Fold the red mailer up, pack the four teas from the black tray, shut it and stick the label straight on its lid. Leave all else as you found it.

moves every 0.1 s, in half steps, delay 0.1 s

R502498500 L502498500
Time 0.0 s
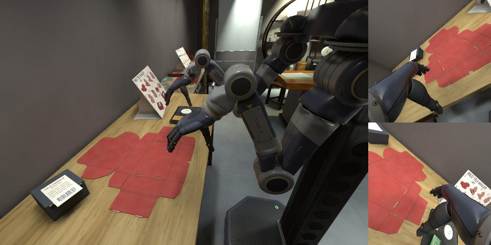C530 R490583440500600500402500522096t515488623i521606624m504606625r487607622l472604602e566588439 L503580351500600500598500478096t515512623i521394624m504394625r487393622l472396602e561597337

R502504500 L502504500
R502518500e500518500 L502518500e500518500
R502534501e500536500 L502534500e498536500
R502546501e502544500 L502546500e504546499
R502548500e504544501 L502548501e510544498
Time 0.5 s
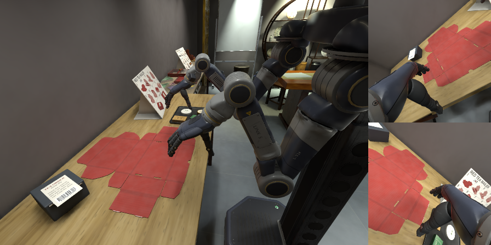C530 R490588440500600500402500522096t515488623i521606624m504606625r487607622l472604602e567592439 L503586351500600500598500479096t515512623i521394624m504394625r487393622l472396602e562601337

R502546500e504544501 L502546501e508544498
R502542500e500542500 L502542500e502542500
R502536500e496540499 L502536500e494540501
R502524500e490534500 L502524500e481534505
hold
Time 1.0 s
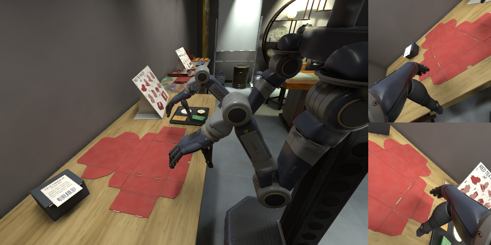C530 R490600440500600500402500522096t515488623i521606624m504606625r487607622l472604602e567606438 L503598351500600500598500479096t515512623i521394624m504394625r487393622l472396602e562614337

hold
hold
hold
hold
hold
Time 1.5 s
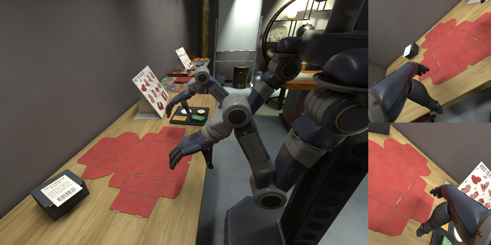C530 R490600440500600500402500522096t515488623i521606624m504606625r487607622l472604602e566606439 L503598351500600500598500478096t515512623i521394624m504394625r487393622l472396602e561614337

B500502500
B500504500
B500506499
B500507499
B500509499
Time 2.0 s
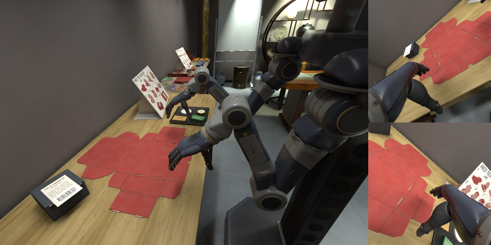C530 R489600438500600500402500522096t515488623i521606624m504606625r487607622l472604602e566606436 L502598349500600500598500478096t515512623i521394624m504394625r487393622l472396602e561614335

B499509499
B499509498
B500509498
B500508499
B500507500
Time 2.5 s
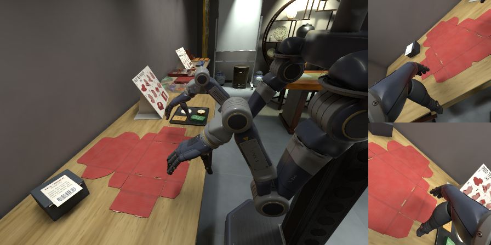C530 R489600434500600500403500522096t515488623i521606624m504606625r487607622l472604602e566606433 L501598345500600500598500478096t515512623i521394624m504394625r487393622l472396602e560615331

B500505500
hold
hold
hold
hold
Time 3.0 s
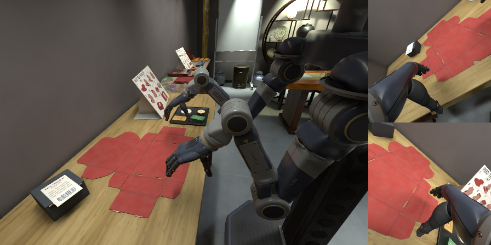C530 R488600432500600500403500522096t515488623i521606624m504606625r487607622l472604602e565606431 L501598343500600500598500478096t515512623i521394624m504394625r487393622l472396602e559615329

hold
hold
hold
hold
hold
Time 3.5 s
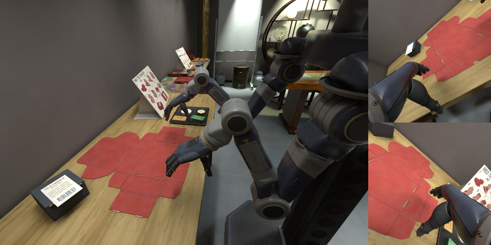C530 R488600432500600500403500522096t515488623i521606624m504606625r487607622l472604602e565606431 L501598343500600500598500478096t515512623i521394624m504394625r487393622l472396602e559615329

hold
hold
hold
hold
hold
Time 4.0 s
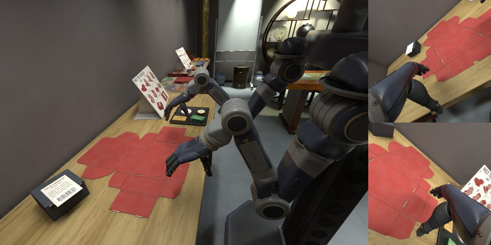C530 R488600432500600500403500522096t515488623i521606624m504606625r487607622l472604602e565606431 L501598343500600500598500478096t515512623i521394624m504394625r487393622l472396602e559615329

hold
hold
hold
hold
R487504514499498496500 L482502500500502498500
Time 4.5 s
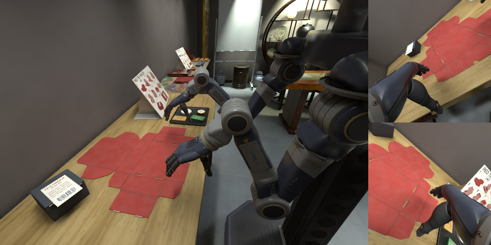C530 R488600432500600500403500522096t515488623i521606624m504606625r487607622l472604602e565606431 L501598343500600500598500478096t515512623i521394624m504394625r487393622l472396602e559615329

R470510530498494492500 L457506500499504496500
R451516545497490486500 L428510501499504494500
R438522556498488482500 L408514502498506492500
R433528562497488480500 L393518501496508491500
R439536560498488482500 L383518502495508489500
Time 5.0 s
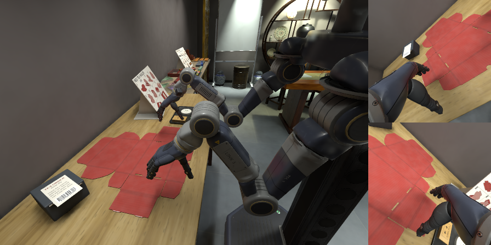C530 R477605443513599499402513515096t515488623i521606624m504606625r487607622l472604602e557600435 L484601343507600498596493474096t515512623i521394624m504394625r487393622l472396602e550611330

R457544543497492488500 L379518503495508489500
R477552524499496496500 L379518503498510490500
R492554510 L385520501498510492500
R499550502 L399526500496508493500
R502536500 L428538501497504497500
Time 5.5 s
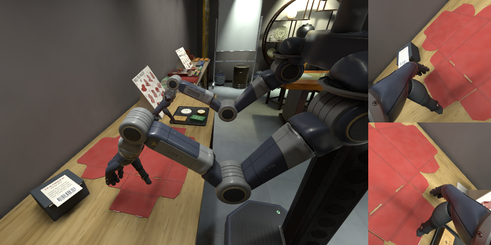C530 R468618451521598498403521509096t515488623i521606624m504606625r487607622l472604602e552594439 L452607344518598494592481466096t515512623i521394624m504394625r487393622l472396602e530597330

R504526499 L457548500498502500500
R504520499 L482552500
R502518500 L496550499500500502500
R502512500 L502542500
L502530500
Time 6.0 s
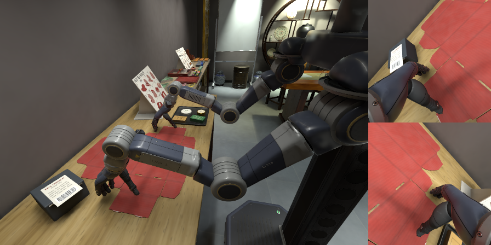C530 R468624451520598498402520509096t515488623i521606624m504605625r487607622l472604602e554597439 L443621344520598493591479464096t515512623i521394624m504394625r487393622l472396602e527594330

L502522500
L500520502
Rm500502500 L502512501
L504508501
hold
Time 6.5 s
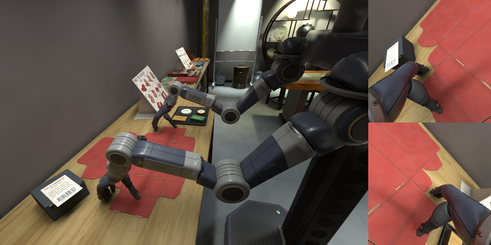C530 R468624451519598498402519509096t515488623i521606624m504606625r487607622l472604602e555597439 L443624344518598493591481464096t515512623i521394624m504395625r487393622l472396602e529595330

hold
R508504500m500502501 L510506500m500498501
R516502500 L516504500
R522502499 L520504499
R524504496m500498501 L522504497m501501500
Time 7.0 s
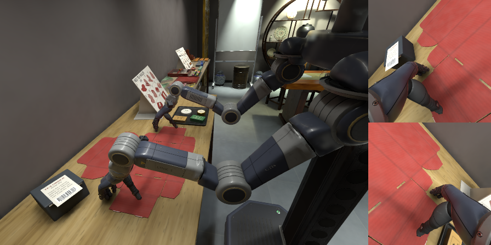C530 R470624451519598498402519509096t515488623i521606624m504610625r487607622l472604602e556598439 L444624344517598493592481465096t515512623i521394624m503391625r487393622l472396602e530596330

R527504493m500496501 L528504495m502503501
R533504492m500495501 L533504492m502505501
R539504490m500494501 L538504489m501505501
R542504488m500494501 L544504487m500506501
R548504486m500494501 L550504486m500506501
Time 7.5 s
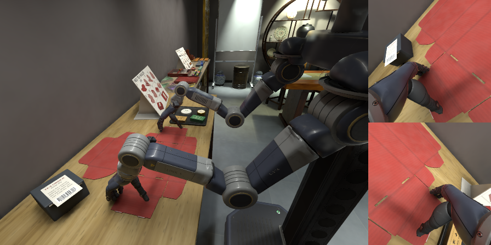C530 R477624449519598498402519509096t515488623i521606624m504609625r487607622l472604602e561602437 L451624342517598493592481464096t515512623i521394624m505391625r487393622l472396602e534601329

R554504485m500494501 L554504485m500506501
R558504484 L556504484
R560504483 L558504486m500505501
R562504483 L562504485
R561504481 L564504482m499505501
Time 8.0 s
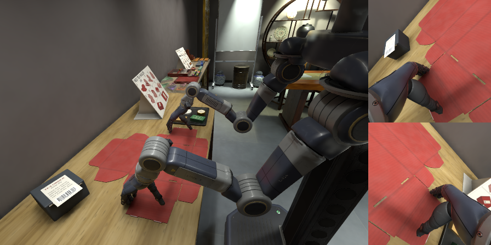C530 R493624445519598498402519509096t515488623i521606624m504606625r487607622l472604602e573610435 L467624338517598493592481464096t515512623i521395624m505393625r487393622l472396602e546609327

R561504481 L561504481
R562504483 L560504483
R558504484 L558504484
R554504485 L554504485
R550504486m501497501 L550504486i500499500m500505502
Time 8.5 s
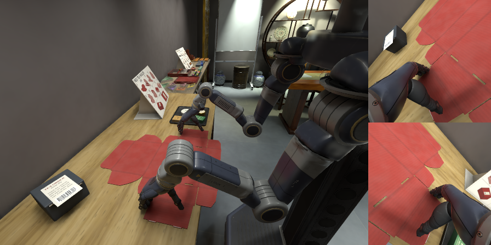C530 R506624441519598498402519509096t515488623i521606624m504606625r487607622l472604602e582614433 L480624334517598493591481464096t515512623i521395624m504393625r487393622l472396602e555613326

R546504487 L546504487
R540504488 L540504488i500498499
R533502490m500497500 L535502491
R517488496 L520488497m500505501
R502474501 L505474505499502496500t500496501i500503500m500506500r500504500l500503502
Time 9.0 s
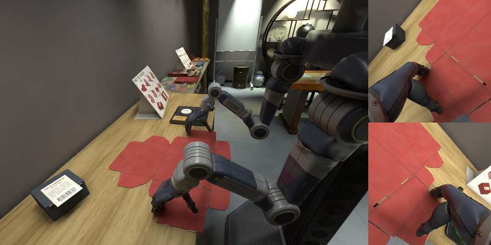C530 R516624438519598498402519509096t515488623i521606624m504605625r487607622l472604602e590617431 L490624331518598493591481464096t515512623i521397625m504395626r487393622l472396602e563616326

R490470509499490502500m500501500 L505472521500504500500t500488502i500511501m500509499r500512500l500509505
R487476515497478511500m500503500 L521482542503506503500t500487501i500509500m500509499r500512500
R485488524494466518500 L541494566504510509500t500492500i500507499m500504499r500510500l501508504
R481494531494456524500 L554502588507514513500i500500499m500504500l501503501
R480498536492450527500 L561508598508516515500t500498500m500502500l500503501
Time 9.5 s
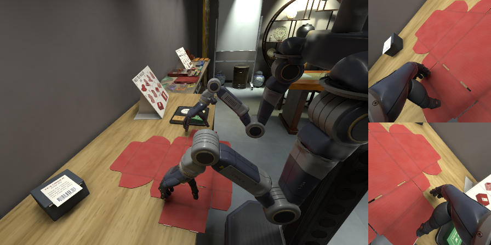C530 R512619442511599498401511489096t515488623i521606624m504606625r487607622l472604602e587616433 L495620342513599494590485458076t515499624i521409626m504406625r488407622l472406608e565616327

R478500536492450527500 L562510600508516515500t500487500i500505500m500505500
R478500534494452526500 L555508591507514513500t500495500i500502500m500501500
R481500531496456524500 L548506579507512511500t500489500i500507500m500504500
R485500524497466519500 L537506559506508507500t500506500i500499500m500499500l500497499
R490500517497476513500 L526504541505506505500m500499500
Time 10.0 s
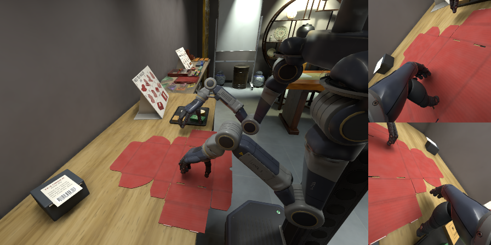C530 R505619452488599491417485446096t515488623i521606624m504606625r487607622l472604602e583614438 L510622368501600499584499446062t515489625i521413626m504411625r488409622l473410609e583618325

R496498507498488507500 L515502519503504503500
hold
L502500500
hold
hold
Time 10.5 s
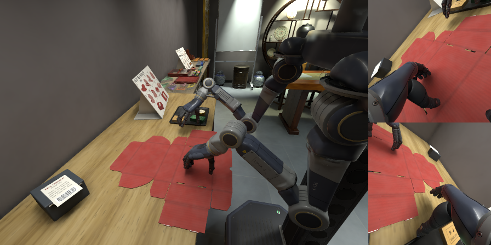C530 R504619453486598490421482442096t515488623i521606624m504606625r487607622l472604602e582613439 L512622371499600500583501445071t515496625i521410626m504410625r488409622l473408608e585618324

hold
hold
R503500497
hold
hold
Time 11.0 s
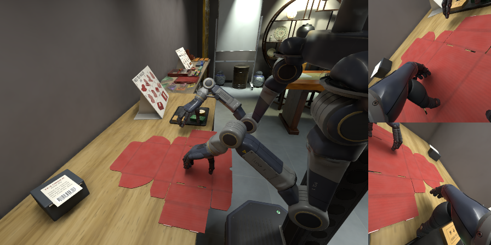C530 R504619453486598490421482442096t515488623i521606624m504606625r487607622l472604602e582614439 L512622371499600500583501445071t515496625i521410626m504410625r488409622l473408608e585618324

hold
Rt505503501i500503499
Rt534524502i501513494m500509499r500503499
Rt556554489i503522488m500522494r499512496l498504497
Rt551579469i505531477m500535485r497524488l494507495
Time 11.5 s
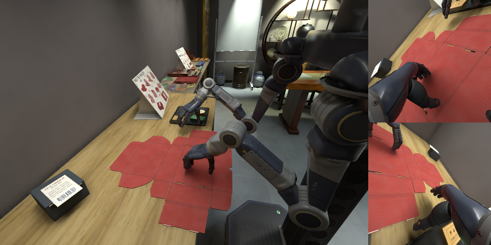C530 R504619453486598490421482442091t551512624i522618619m504617624r487612620l471605602e582614439 L512622371499600500583501445071t515496625i521410626m504410625r488409622l473408608e585618324

R502498500t513586454i504524480m500530484r496527484l491513489
Rt485562463i502513488m500520487r497518487l491515486
Ri501506494m500511490r498510492l494511489
Rt486512494i501503496m500506494r499508492
Rt493505498i501503496l498504496
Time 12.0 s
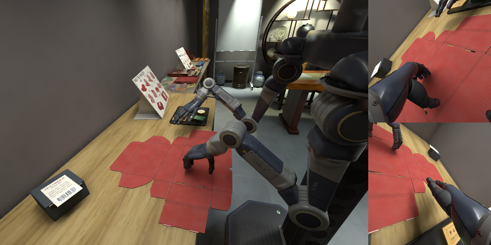C530 R504619453486598490421482442031t561600576i526641600m504651604r483640603l462618591e582614439 L512622371499600500583501445071t515496625i521410626m504410625r488409622l473408608e585618324

R497504503499496502500l499505494 L500506500
R488516509497492503500l499504495 L500516500
R475530516495486505500 L500522502
R464542523492482508500 L499522502500498500500
R458550529490478511500t501500500 L502518501501498506500
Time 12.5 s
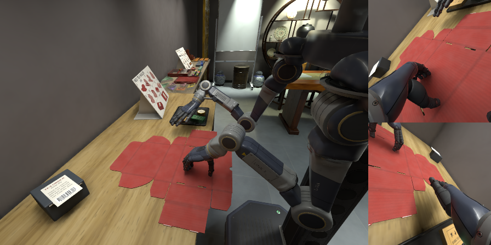C530 R500624455484598485426478436028t556604575i527641600m504653602r483645598l461620588e580613441 L511626372499600500583501445071t515496625i521410626m504410625r488409622l473408608e587618323

R454556532490476511500 L506512499503500514500
R455554527490476511500t499500500 L508512498505500519500
R460548520492480510500t497501500 L508512498505500521500
R467538508494486508500 L508514498506500523500t501498500m500498501
R474528496493490506500t499501500 L508514498506500523500t501497500m500497501
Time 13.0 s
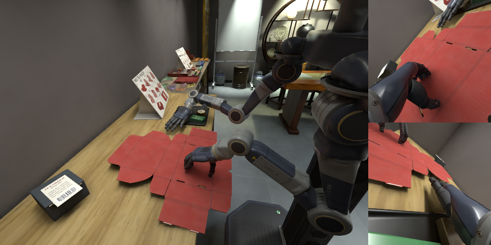C530 R488637462480594472443466425028t555604575i527641600m504653602r483645598l461620589e570605450 L511625372485599504583515446073t514499624i521410626m504411625r488409622l473408608e596617320

R481518482497494505500t501500500 L505516497505502519500
R485508465
R487502448t501500500 Lt502496501m500496500
R483500432t502500500
R481500424t499500500
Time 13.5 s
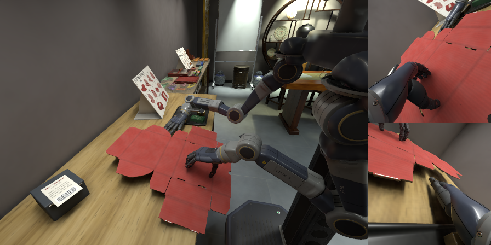C530 R483641453478593470447463424028t556604575i527641600m504653602r483645598l461620589e567604449 L512625372474596506580525446073t515498624i521410626m504411625r488409622l473408608e605614316

R481500422t499500500 Lt502496501m501496501
R479502429498500500500 L496520501499500494500
R475504440 L492522502495500481500t502495501i501499500
R470508454497496503500 L490526502494500468500m500496501
R464508470495494503500t499501500 L490526502494500467500
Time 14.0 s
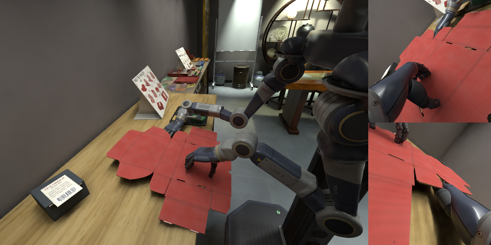C530 R477642434478593469447462424028t555604575i527641600m504653602r483645598l461620588e568607441 L512625372484599504582516446073t515498624i521410626m504410625r488409622l473408608e600616318

R463496476495490503500 L494526501493500473500
R467476473499484502500t500501500i500502497
R472456468500480502500 Li500501500
R475442459500476500500t501500499 Lt498496500
R483430457502476500500i500503496 L511522502499504494500t498498500i500501500m502499501
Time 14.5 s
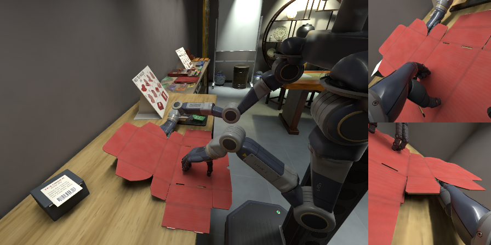C530 R468637426481591463459459419028t554604575i526640601m504653602r483645598l461621588e558599442 L510626372496600501585504447072t517496625i521408625m502409624r488409622l473408608e588618323

R497422462504476499500i500504495 Lt498496500i500503500m502502501
R519422475507480496500i500503496 Lt499492500i499505500m501504501
R541426484511486495500t502500498 Lt500493500i499504500m501503501
R561434487515488494500i501503497 Lt500494500
R571446489517490494500t503500498 Lt499495500i500502500m501502501
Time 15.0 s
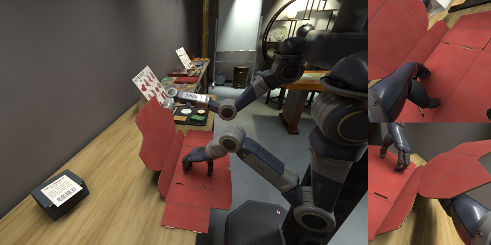C530 R473618419490594467474466410027t553605575i526641600m504653602r483645598l461621588e552594441 L510626372497600501584503446071t516496624i521411625m503409624r488409622l473408608e588618323

R577458487517492494500t502500499 Lt499497500i500501500
R579472487517494496500i500501498
R573486486516496496500t503500500 Lt499498500i500499500
R559496488513498495500i500499500 Lt499499500
R527502493t506498500 Lm501502500
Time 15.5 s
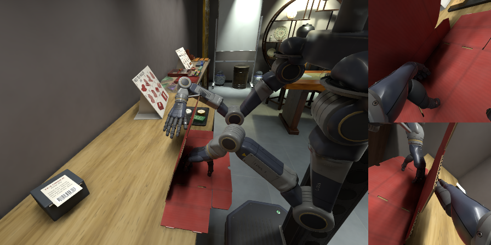C530 R493610416495598482477481404028t553605574i527644596m504653602r483645598l461621588e560602439 L511626372498600501584502446071t516496624i521411625m503408625r488409622l473408608e588618323

R488504501496498501500t505498500i500500501
R451506510488500503500t505498500
R427510514483502504500t504498501 Lm501501501
R417524514481504507500
R415544515479508507500t503498501 L506520499t500500501
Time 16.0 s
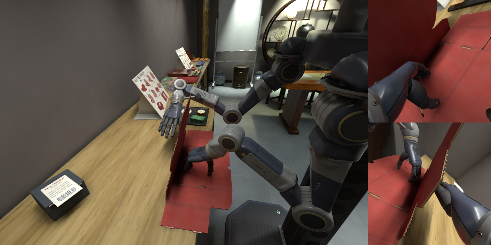C530 R481613418494596473476472407030t558603574i527644597m504653602r483645598l461621588e555597440 L511626372499600501584501446071t515496624i521411625m503409625r488409622l473408608e587618323

R426560516481514507500
R441564521487518507500t501499500
R460560520491518506500t499500500 L506512499
R476546518493516506500 L505494497
R486530512497510503500t498501500 L500482482t500502500i500498500m501499500r500499500l500498499
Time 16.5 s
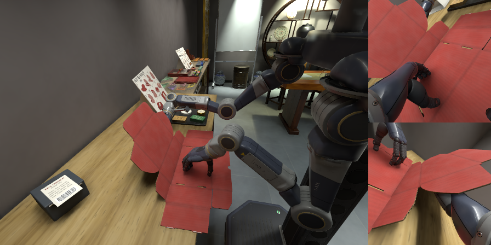C530 R467627422486592463466460415031t558602574i527644597m504653602r483645598l461621588e552593442 L511626372500600500584500446071t515495625i521411625m503409625r488409622l473408608e587618323

R497512505500506502500l500499500 L490476459t500508500i500492501m500494501r500493501l499494497
Rt498501500 L481482431t500514499i500488500m500487500r500491500l500492497
L473492406t500514498i500488499m500487500r500488500l499488494
Rl499504495 L465500391t500508498i500492498r500491499
L464502387
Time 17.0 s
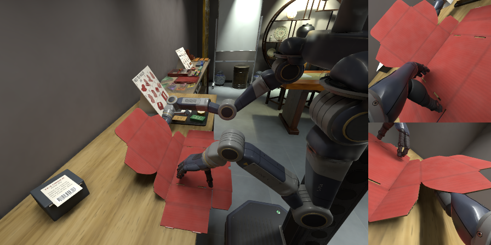C530 R466629423484591463464459416030t556604574i527644597m504653602r483645598l461618591e552594442 L506623355499600501584501445096t515511623i521396625m504396626r487396622l472399604e586618325

L466500393i500499500
L471500406l500499500
L478500425
L484500444
L491500465
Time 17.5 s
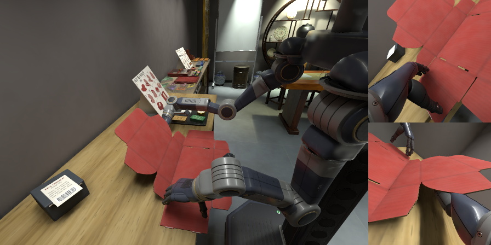C530 R466630423484591463464460416030t556604574i527644597m504653602r483645598l461621588e552594442 L497623330499600501584501445096t515512623i521394624m504394626r487393621l472395602e578618326

L497500486
hold
hold
hold
hold
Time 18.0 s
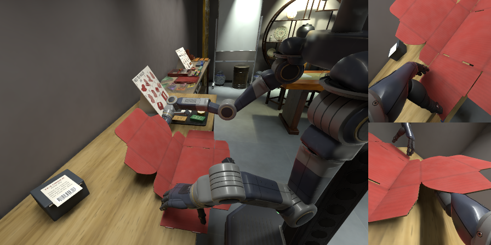C530 R466630423484591463464460416030t556604574i527644597m504653602r483645598l461621588e552594442 L497623327499600501584501445096t515512623i521394624m504394626r487393621l472395602e575618326

L504500499
hold
hold
hold
hold
